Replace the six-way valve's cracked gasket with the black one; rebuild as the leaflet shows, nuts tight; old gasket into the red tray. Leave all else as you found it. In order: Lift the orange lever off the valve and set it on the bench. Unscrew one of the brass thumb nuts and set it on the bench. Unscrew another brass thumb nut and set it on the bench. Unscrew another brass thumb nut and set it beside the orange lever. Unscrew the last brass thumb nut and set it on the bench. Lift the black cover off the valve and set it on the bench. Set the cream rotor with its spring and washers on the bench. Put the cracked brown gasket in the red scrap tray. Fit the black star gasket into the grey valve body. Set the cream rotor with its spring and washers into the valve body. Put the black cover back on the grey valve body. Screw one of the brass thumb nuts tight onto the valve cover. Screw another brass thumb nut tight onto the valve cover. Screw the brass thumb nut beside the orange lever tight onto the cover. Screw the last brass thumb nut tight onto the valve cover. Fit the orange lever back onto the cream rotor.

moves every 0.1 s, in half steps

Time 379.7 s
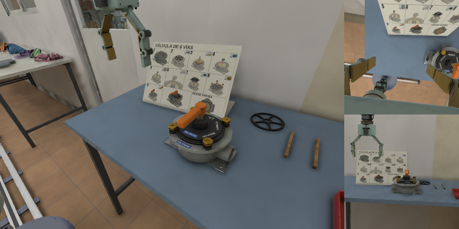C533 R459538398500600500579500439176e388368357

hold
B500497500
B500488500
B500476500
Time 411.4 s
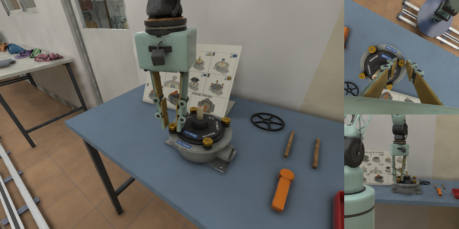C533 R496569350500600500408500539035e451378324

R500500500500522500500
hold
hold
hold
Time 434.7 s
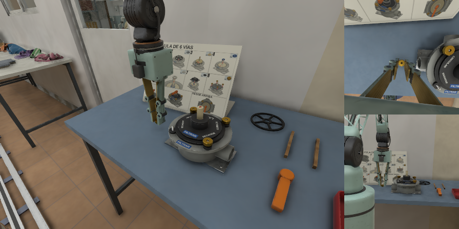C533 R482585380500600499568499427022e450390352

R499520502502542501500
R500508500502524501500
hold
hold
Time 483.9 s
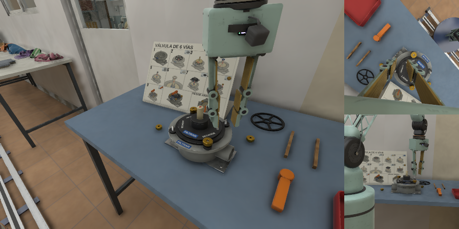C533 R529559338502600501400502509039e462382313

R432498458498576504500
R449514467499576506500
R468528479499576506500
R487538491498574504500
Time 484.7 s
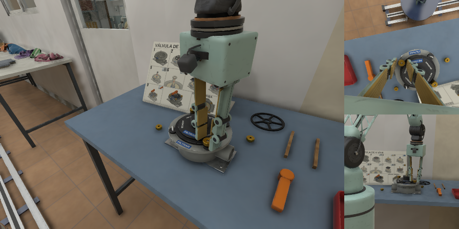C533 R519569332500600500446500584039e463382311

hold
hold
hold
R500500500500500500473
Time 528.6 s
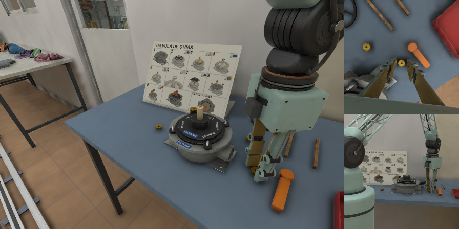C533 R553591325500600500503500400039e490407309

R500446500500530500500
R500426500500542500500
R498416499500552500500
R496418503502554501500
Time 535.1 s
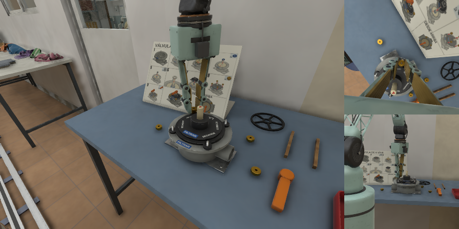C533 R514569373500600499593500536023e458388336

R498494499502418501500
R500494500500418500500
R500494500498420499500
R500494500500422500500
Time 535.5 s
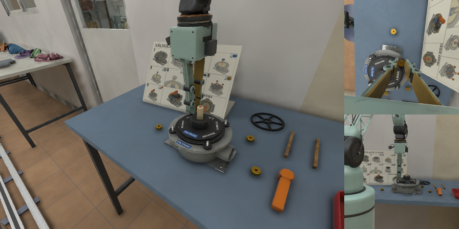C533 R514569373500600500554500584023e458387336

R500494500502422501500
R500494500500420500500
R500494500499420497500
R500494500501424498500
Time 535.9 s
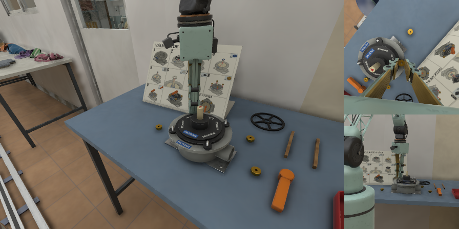C533 R514569373500600500496500600023e458387336

R500494500500442500500
R500494500499462502500
R500494500500482500500
hold
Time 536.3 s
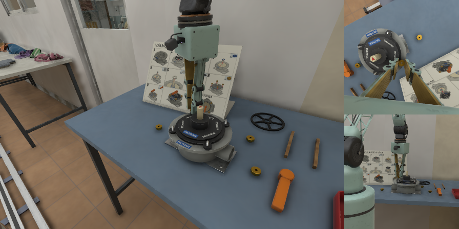C533 R514569373500600500465500594023e458387336

hold
R500494500500500500511
hold
hold
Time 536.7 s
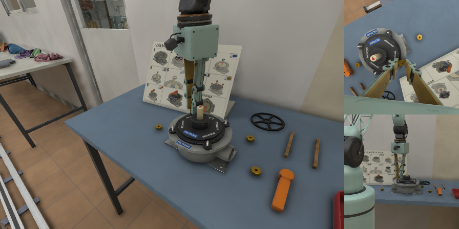C533 R515568373500600500465500594032e457387336

hold
R500502500499504502500
R498500499500516500500
R500500500500532500500
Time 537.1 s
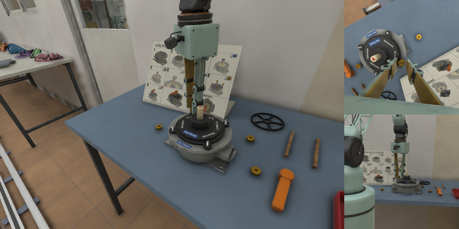C533 R514568373500600500470500595035e457387336

R500500500500554500500
R500502500500572500500
R498502499500578500500
R500500500500580500500
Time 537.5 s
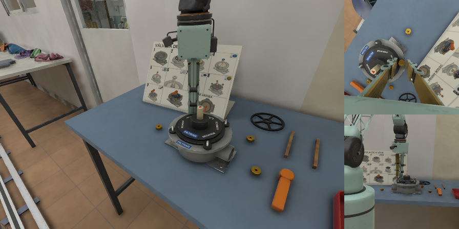C533 R514568373500600500519500598034e457387336

R502500501500580500500
R500500500500580500500
R500500500500578500500
R500500500500578500500
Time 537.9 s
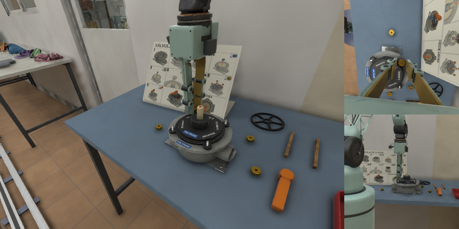C533 R514569373500600500572500569034e457387336

R500500500500580500500
R500500500500580500500
R500500500500578500500
R500500500500578500500
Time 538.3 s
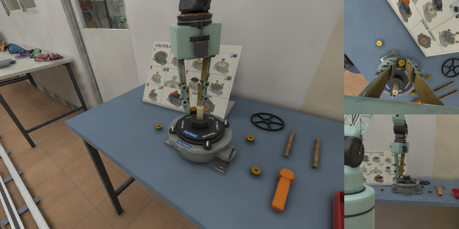C533 R514569373500600500599500516034e457387336

R500500500500580500500
R500500500500580500500
R500500500500580500500
R500502500500578500500
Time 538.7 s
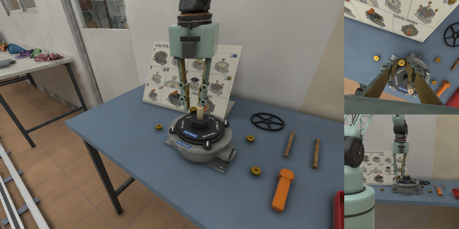C533 R514569373500600500590500456034e457387336

R500502500500578500500
R500500500500580500500
R500500500500580500500
R500500500500580500500
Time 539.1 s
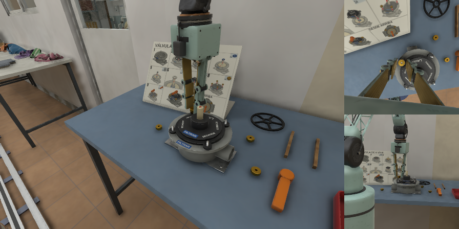C533 R514569373500600500548500412034e458387336

R500500500500578500500
R500500500500578500500
R500500500500578500500
R500500500500580500500
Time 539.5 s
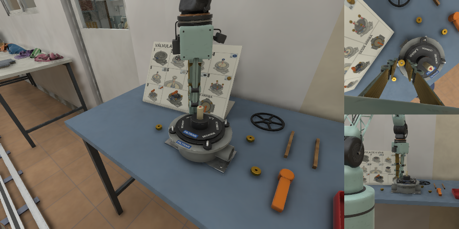C533 R514569373500600500490500400034e458387336

R500500500500580500500
R500502500500580500500
R500502500500580500500
R500500500500578500500
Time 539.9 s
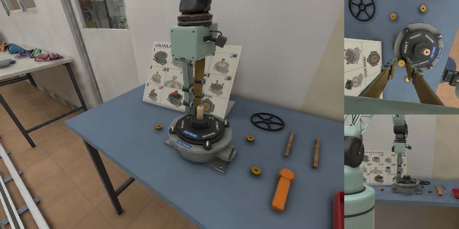C533 R514569373500600500434500424034e458388336

R500500500500578500500
R500500500500578500500
R500500500500580500500
R500500500501572498500
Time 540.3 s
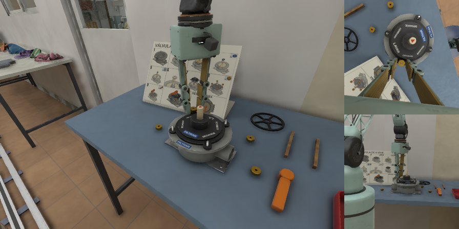C533 R514569373500600500403500475034e458388336

R500500500501554498500
R499500502500534500478
hold
R500500500500502500500
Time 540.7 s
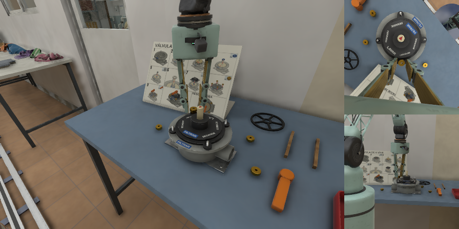C533 R514569373500600500400500504034e458388336

hold
hold
hold
R500500500500494500500
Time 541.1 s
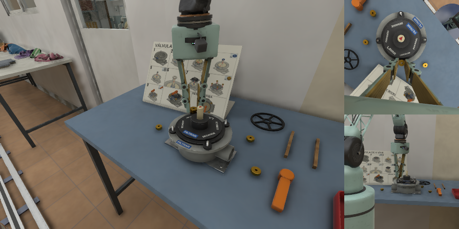C533 R514569373500600500400500503022e458387336

R500500500500482500500
R500500500500464500500
R500500500500442500500
R500500500500426500500
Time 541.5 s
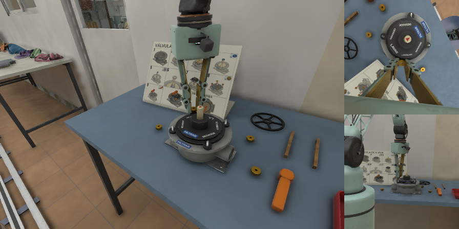C533 R514569373500600500403500476022e458387336

R500500500500422500500
R500498500500420500500
R500498500500420500500
R500498500500422500500
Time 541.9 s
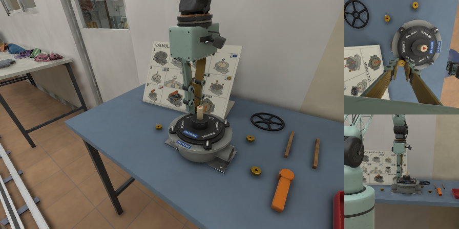C533 R514569373500600500434500425022e458387336

R500498500500422500500
R500498500500420500500
R500498500498420499500
R500498500498420499500
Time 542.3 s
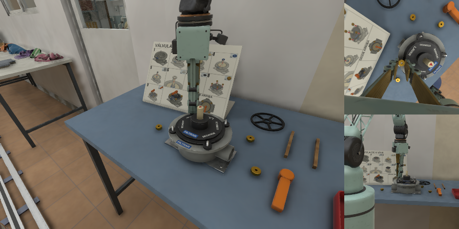C533 R514569373500600500489500401022e458387336

R500498500500420500500
R500498500499422502500
R500498500500422500500
R500498500500420500500
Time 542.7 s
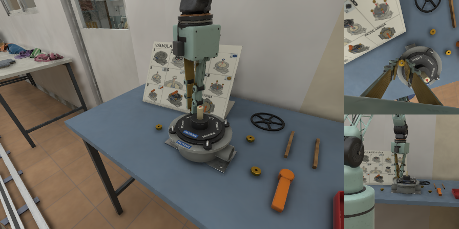C533 R514569373500600500547500412022e458387336

R500498500500420500500
R500496500500420500500
R500496500500420500500
R500496500500420500500
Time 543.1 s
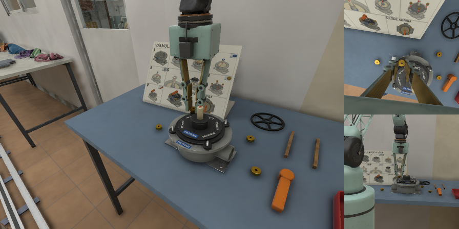C533 R514569373500600500590500455022e458388336

R500496500501422498500
R500496500501422498500
R500496500500420500500
R500496500498420499500
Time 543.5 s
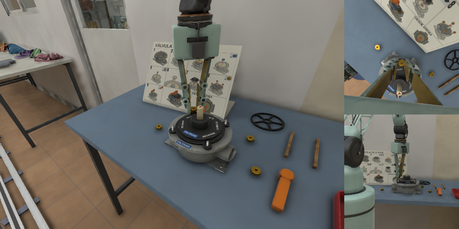C533 R514569373500600500599500515022e458387336

R500496500498420499500
R500496500500422500500
R500496500500420500500
R500496500500420500500
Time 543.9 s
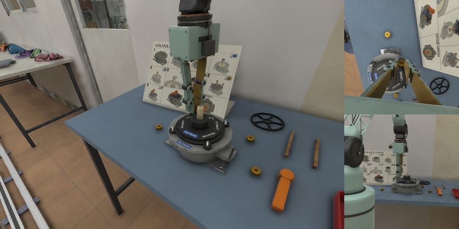C533 R514569373500600500572500569022e458387336

R500496500500422500500
R500494500500422500500
R500494500500420500500
R500494500500420500500
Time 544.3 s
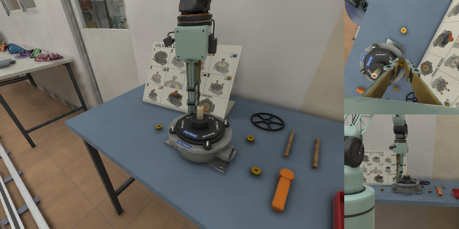C533 R514569373500600500520500598022e458387336

R500494500500420500500
R500494500500432500500
R500494500500450500500
R500494500500470500500
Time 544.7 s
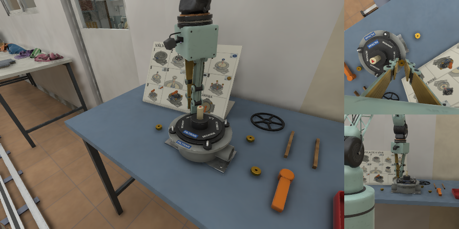C533 R514569373500600500470500595022e458387336

hold
hold
hold
R500494500500500500513
hold
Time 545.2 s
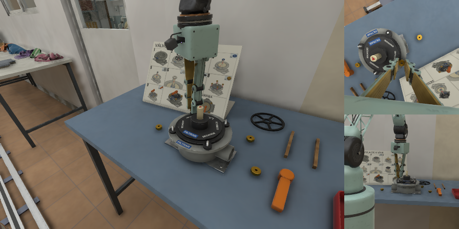C533 R514569373500600500465500594022e458387336

hold
hold
hold
R498502499
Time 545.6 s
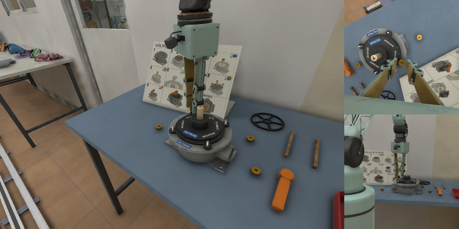C533 R515568373500600500465500594035e457387336

R498500499500508500500
R500500500500522500500
R500502500500540500500
R500502500500562500500
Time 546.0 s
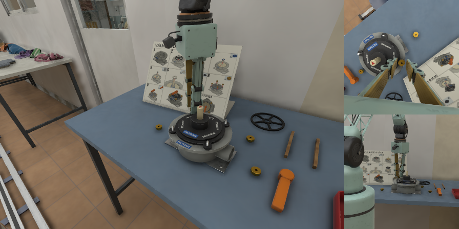C533 R514568373500600500487500599035e457387336

R500500500500576500500
R500500500500578500500
R500500500500578500500
R500500500500580500500
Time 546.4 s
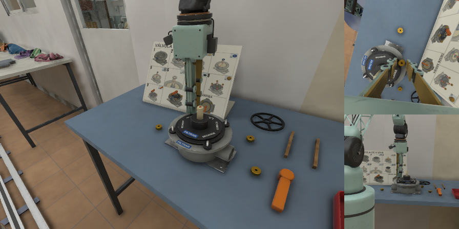C533 R514568373500600500546500589035e457387336

R500500500500580500500
R500500500500578500500
R500500500500578500500
R500500500500580500500
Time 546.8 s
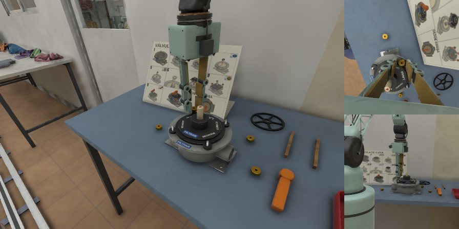C533 R514568373500600500588500547035e457387336

R500500500500580500500
R500500500500578500500
R500500500500578500500
R500500500500580500500
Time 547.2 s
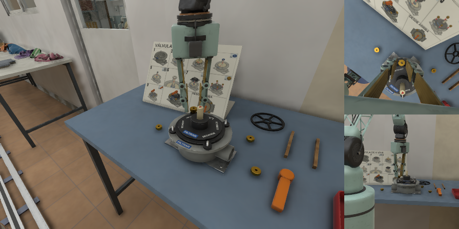C533 R514568373500600500599500488035e457387336

R500502500500580500500
R500500500500578500500
R500500500500578500500
R500500500500578500500
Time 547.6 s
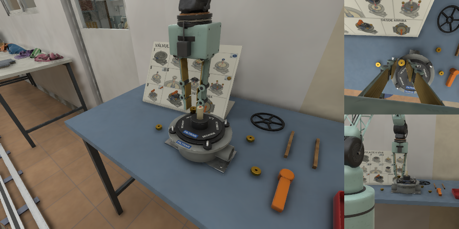C533 R514568373500600500574500433035e457387336

R500502500500580500500
R500500500500580500500
R500500500500578500500
R500500500500578500500
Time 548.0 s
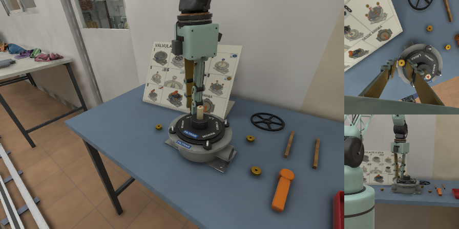C533 R514569373500600500523500403035e457387336

R500500500500580500500
R500500500500580500500
R500500500500578500500
R500502500500578500500
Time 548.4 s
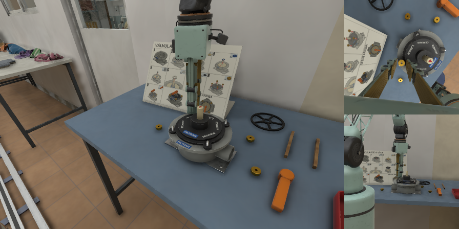C533 R514569373500600500463500407035e458387336

R500500500500578500500
R500500500500580500500
R500500500500580500500
R500500500500578500500
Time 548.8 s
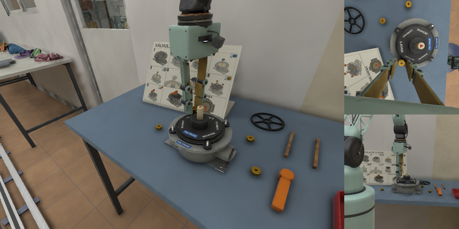C533 R514569373500600500416500445035e458387336

R500502500500578500500
R500500500501578498500
R500500500501580498500
R499500502500580500500
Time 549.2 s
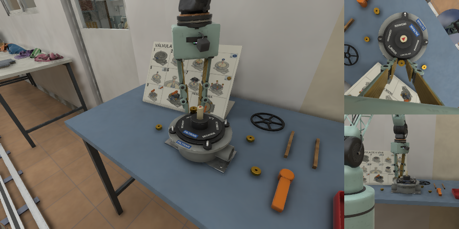C533 R514569373500600500400500503035e458387336

R500500500500576500500
R500500500500558500500
R500500500500538500477
R502502501500520500500
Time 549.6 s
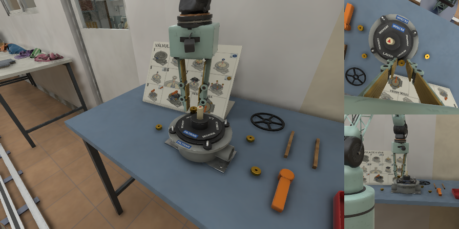C533 R514569373500600500409500541035e458387336

R500500500
hold
hold
hold
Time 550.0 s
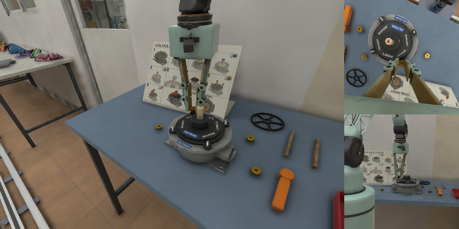C533 R514569373500600500409500542022e458387336

R500500500500496500500
R500500500500486500500
R500500500500470500500
R500500500500448500500
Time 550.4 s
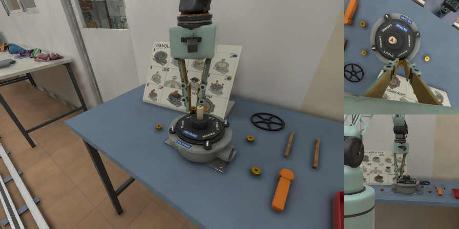C533 R514569373500600500403500526022e458387336

R500498500500430500500
R500498500500422500500
R500498500500422500500
R500498500500420500500
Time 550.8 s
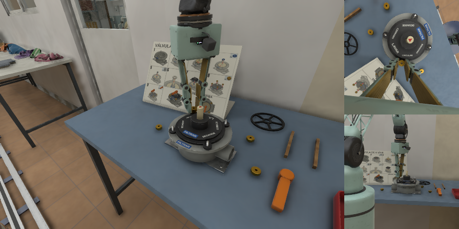C533 R514569373500600500405500468022e458387336

R500498500500420500500
R500498500500422500500
R500498500500422500500
R500498500500420500500
